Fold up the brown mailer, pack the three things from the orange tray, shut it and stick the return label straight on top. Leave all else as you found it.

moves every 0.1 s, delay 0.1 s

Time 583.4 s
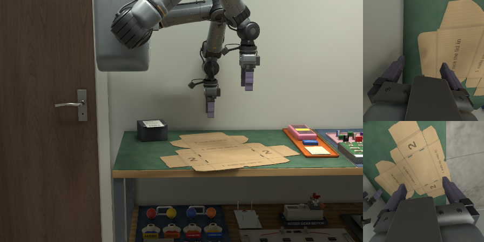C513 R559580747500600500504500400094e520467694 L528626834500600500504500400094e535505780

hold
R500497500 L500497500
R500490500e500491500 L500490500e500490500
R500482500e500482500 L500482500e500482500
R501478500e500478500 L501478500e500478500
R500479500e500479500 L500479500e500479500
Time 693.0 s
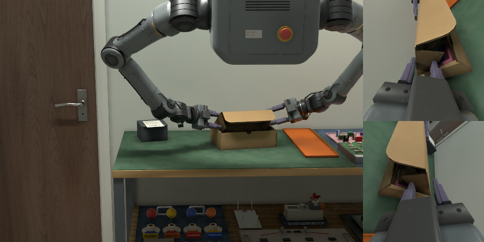C513 R589620796408534521481417552047e680534741 L536622786578530555501588452041e438543726

R514496496495506497500
R512493489493511493500e522483482
R513491487492514491500
R512491486492514491500
R510491486491514492500
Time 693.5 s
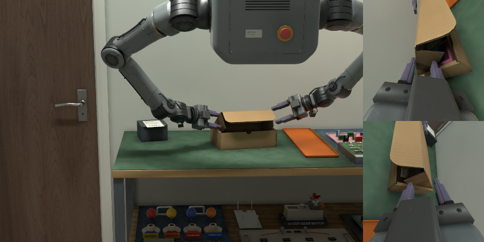C513 R596617792417546532483425564053e690526732 L536622786578530555501588452041e438543726

R507489484491513492500
R499481475492507494500
R488475467493502497500
R472481471494500499500
R458490480495500500500e488503520
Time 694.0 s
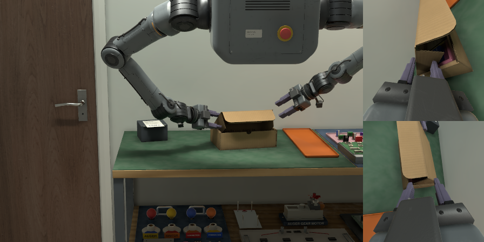C513 R595607779428560536486438577053e696519725 L536622786578530555501588452041e438543726

R450497488497500500500e478507534
R450501494498500499500
R459504498
R472506502
R484509505499499500500
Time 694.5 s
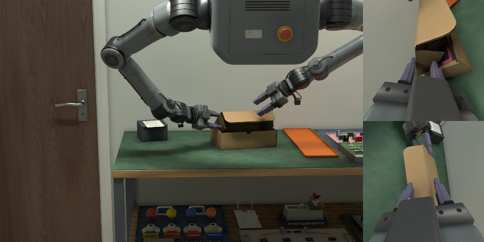C513 R570607775429562533486441580053e683525741 L536622786578530555501588452041e438543726

R493511509498500500500
R497512512497500500500
R498512513496500500500
R498510514496500499500
R498508513496500499500
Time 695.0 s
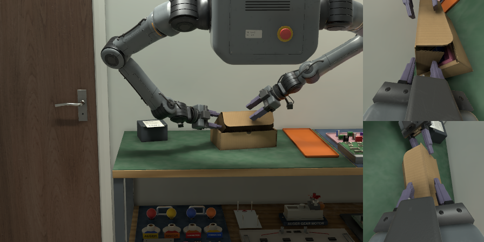C513 R566613780429564529485446583053e678527746 L536622786578530555501588452041e438543726

R499505509
L500504498499500501500
hold
hold
R501507500500500499500e497499503
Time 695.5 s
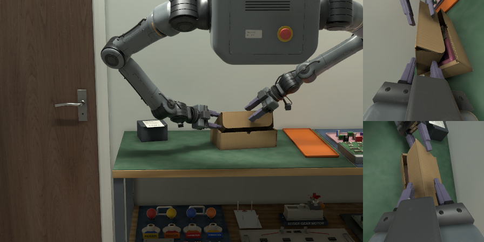C513 R566614783429565527485449584053e676527747 L536622786578530555500588452041e438543726

R501514499499500499500
R501517498 L497502499496500500500
R501516496 L493500498492500499512
R502511492 L484498498491500499500
R503503488 L478494497491499499500
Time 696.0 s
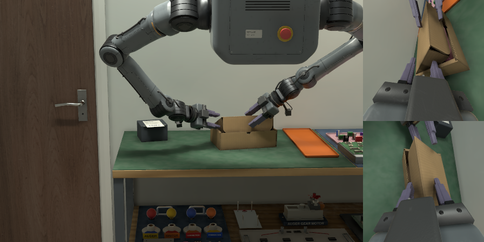C513 R566621781430566526484449585055e675530747 L532621785578534553501583445041e435540725

R504501483499500500500 L470486492496493502500e479478482
R503504481 L465480484500488506474e475476473
R502512484 L465483487502485507500
R501518490 L466488494504484507500
R501521494 L466491496504484507500
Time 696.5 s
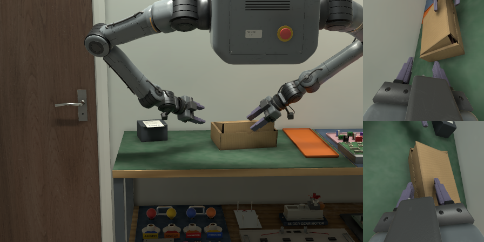C513 R567625774429566526485450585054e676533745 L514613780561540568506583445041e424530712

R501520496 L465492497503483507500e490497475
R501516498 L463494499503483508500
R501511499 L462498500503484508500
R500496500 L461502503504484507500
R500482502499501499500e503487504 L460506504504484507500
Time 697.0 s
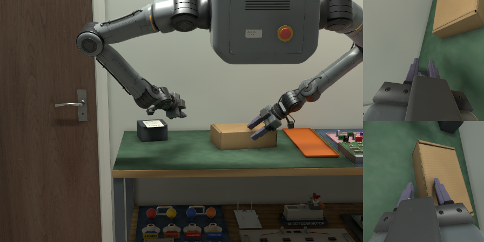C513 R567630773429566526484450585053e675537744 L493611780530542585510588453026e420530702

R498476508498502495500 L461508505503483507500
R496478512496502490475 L461507505503484507500
R494483515493502487500 L468506504503487506500
R494488517492503485500 L477505502502490505500
R495488519492504484500 L489503501
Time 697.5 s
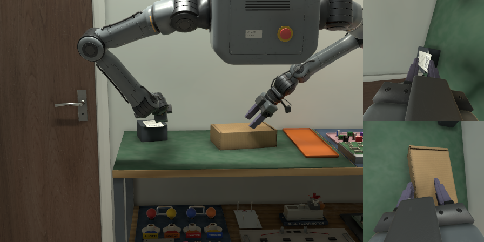C513 R565620780444580522480461590053e669525754 L474614781502540592510591460026e422535702

R495488520492504484500
R495489519492504484500 L499500501
R495488519492504483500e454476523
R495488519492503483500 Le501499504
R495487519492503484500
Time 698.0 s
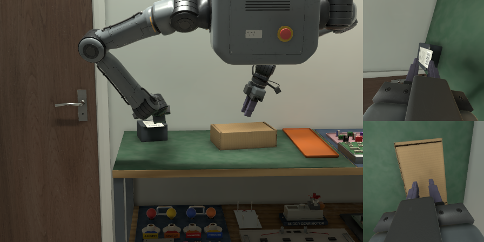C513 R563613791473596512478482596028e646513766 L473615782501540592510591460026e422535702

R496487518492504484500
R496487517492504484500
R496489514494503487500
R497493509496502491500
R499497504498501495500 L501500499
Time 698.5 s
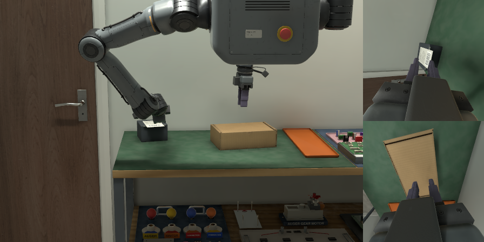C513 R561607799498600500482500598028e622506770 L473615782501540592510591460026e422535702

hold
R500500500
hold
L499501501501499500500
L497507504504499501500
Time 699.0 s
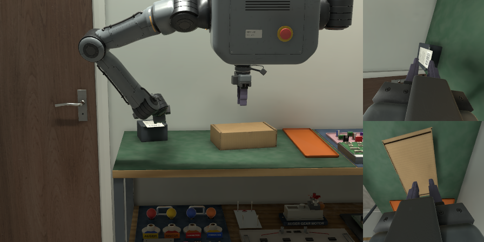C513 R560606799500600500482500598028e621506770 L473615782501539592511591461026e422535703

L496514508507499502500
L494520512511498503500
L492525515514498504500e525542507
L493524517515498505500e528545499
L492519518515498505500e528542495
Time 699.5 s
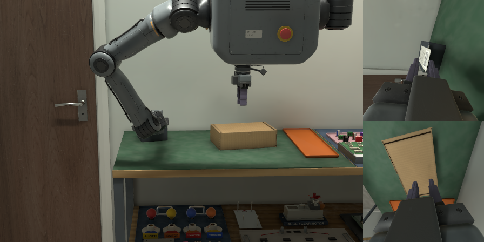C513 R561607799500600500482500598028e621506770 L470626789496518598505598482026e433553706

L493512519511499503500e522530495
L494506518506499502500e514518496
L495502515503500501500e507508498
L497501510501500500500e503503499
L499501505e501501499
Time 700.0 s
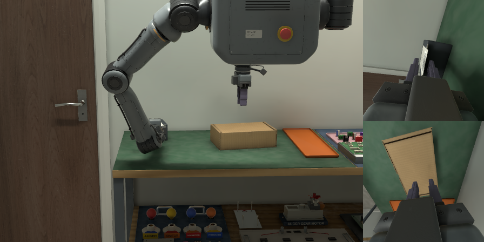C513 R560606799500600500482500598028e621506770 L467629797495506600502600494026e441563705

hold
hold
L499500500500500500474
hold
hold
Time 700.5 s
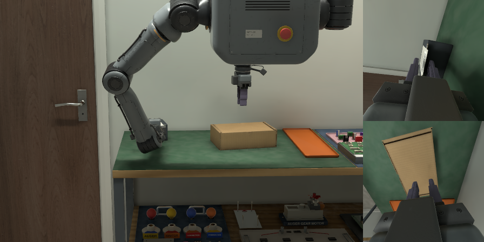C513 R560607799500600500482500598028e621506770 L467629798495506600502600494026e441563705

hold
hold
hold
hold
hold
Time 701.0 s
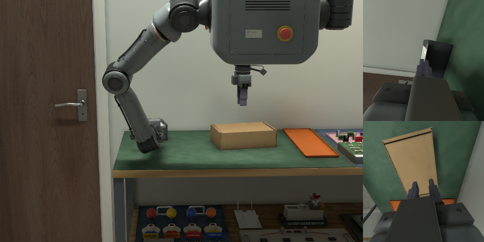C513 R561607799500600500482500598028e621506770 L467629798495506600502600494000e441563705

L501497499499500500500
L501493499498500499500
L501489497
L503483493499500500500
L508474489498500500500
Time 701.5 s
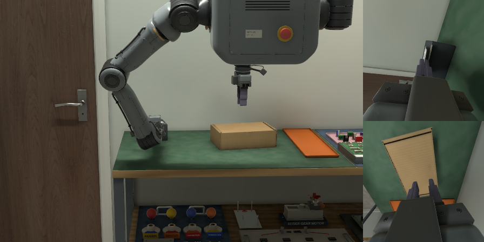C513 R561607799500600500482500598028e621506770 L468624796495509599502600492000e436559704

L516470486497500499500
L530477487497501499500e494496490
L544486490e506512489
L551494492499501500500e516524491
L552498494499501499500e522529489
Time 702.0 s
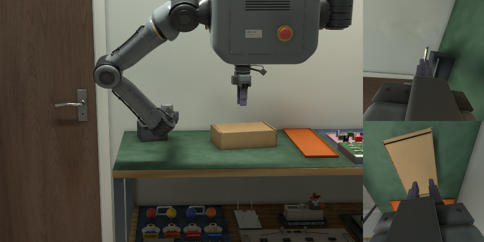C513 R561607799500600500482500598028e621506770 L486614790496513599503599487000e436560699

L553499495499502499500e526531489
L553499494499502500500e530531489
L553499494498501500500e533529492
L553499494498501500500e536528491
L552499495499502499500e538526493
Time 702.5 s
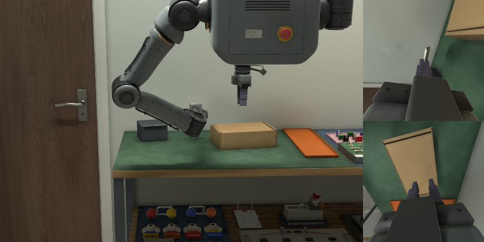C513 R560606799500600500482500598028e621506770 L516613787498517599504599484000e453577693

L552500494499502499500e540524492
L552499495499501500500e544522491
L553499494498501500500
L553500495498502499500e546516493
L552501496e547513490
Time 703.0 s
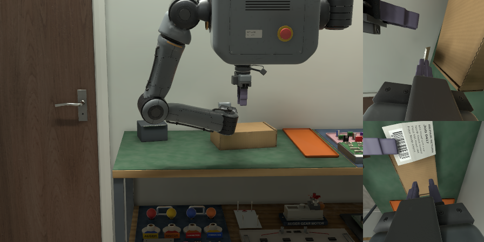C513 R560607799500600500482500598028e621506770 L545613784501519598504598481000e478588689

L544502498499501500500
L535503502
L524503504
L517503503
L508502501
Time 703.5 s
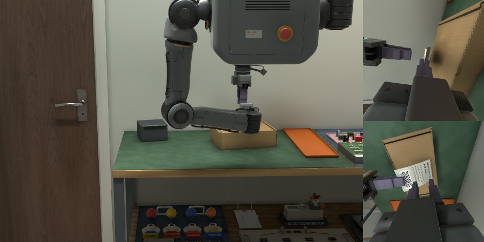C513 R561607799500600500482500598028e621506770 L563614785502520598504598480000e495591689

L502501500
hold
hold
R501505499 L500508500
R502511497500499500500 L499515500499499500500
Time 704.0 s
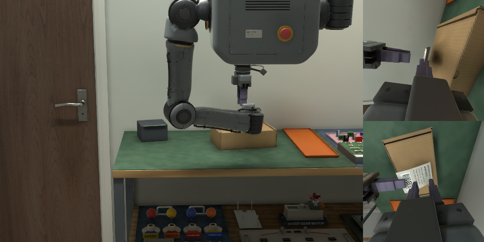C513 R561607799500600500482500598028e621507770 L563616785502520598504598480000e496591689

R501519497 L499515498497499499500
R500524499 L500513497494500499500
R500526499 L500512497491500498500
R500526499 L501512497488500497500
R500525499 L501511497486500497500
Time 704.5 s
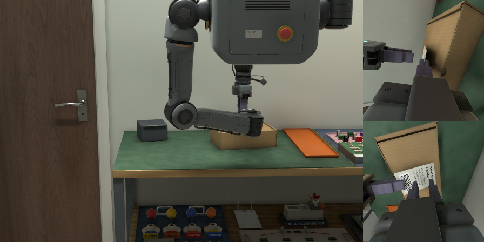C513 R561620798500600500481500598028e619515769 L564623784502533594507594467000e496591687

R500522499 L500510498486500498500
R500518500e494509499 L500505499491500499500
R500514500
R500510500
R500507500 L500500500500500500513
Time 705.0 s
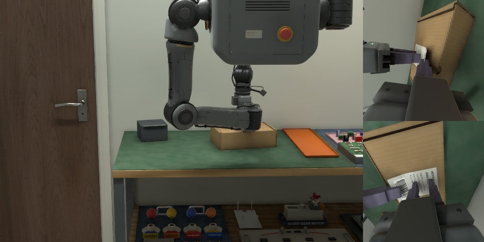C513 R561629798500600500481500598028e616520769 L563626783503546589509588454000e496591687

R501506499
hold
hold
L501500498
hold
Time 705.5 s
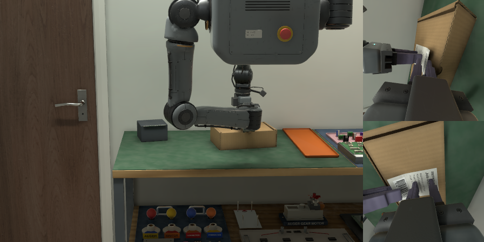C513 R561629798500600500481500598028e616520768 L564626783503546589510588454013e496591687

L500500498
L500499494
L502496488
L504492481e499500493
R501504499 L503488475500500500540
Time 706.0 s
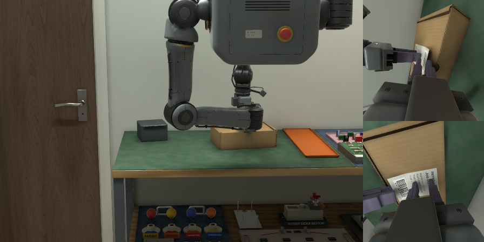C513 R561629798500600500481500598028e616520768 L565624778503546589509588454013e496591684

R501499499 L491484472500500500540
R501493497 L479481472500500500540e482498469
R501490489 L473481473500500500540e482495459
R504492480 L475481474500500500533e483493461
R505499478 L480484479e485493472
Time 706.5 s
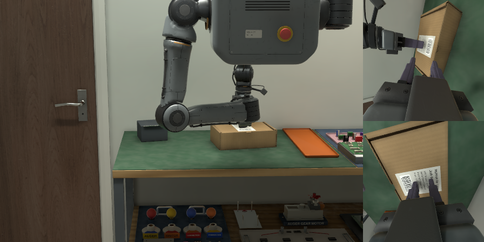C513 R562627793500600500481500598028e620518769 L555614763504546589509588454053e488589667

R504504480 L485489486e490494480
R502508487 L492495492e495496488
R501510496
R500508500 L500499501
R500505500
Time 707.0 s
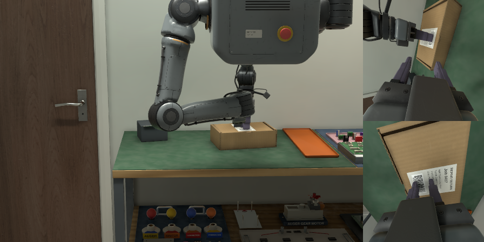C513 R563630787500600500481500598028e622520769 L551611759504546589509588454060e485588662

hold
hold
hold
R500494499
R500483500
R501471504
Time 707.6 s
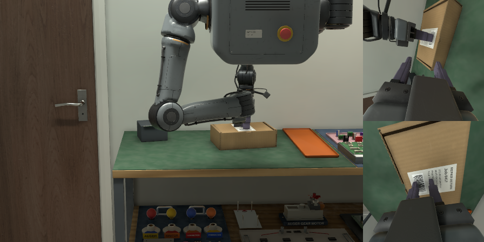C513 R563627787500600500481500598028e623518769 L551611759503546589509588454060e485588662

R502464508500500500532
R502462510e505472502
R503463511e504474502
R502470509
R501480506
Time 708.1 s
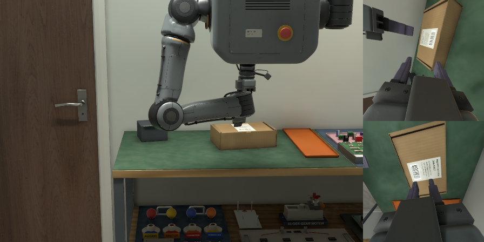C513 R564607792500600500481500598038e627506770 L551611759504546589509588454060e485587662

R501490503
hold
hold
hold
hold
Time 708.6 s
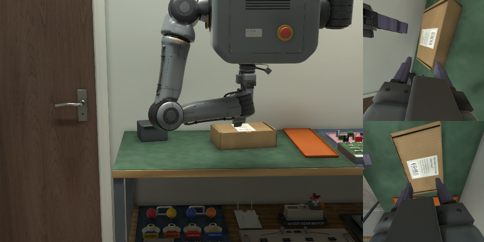C513 R565605793500600500481500598060e627504770 L551611759503546589509588454060e485587662

hold
hold
hold
hold
hold
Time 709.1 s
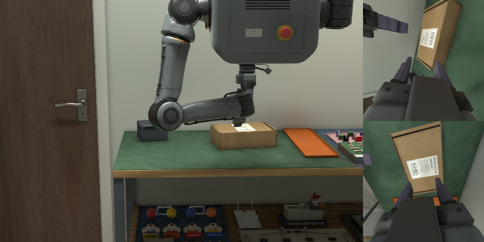C513 R565605793500600500481500598060e627504770 L551611759503546589509588454060e485587662

done
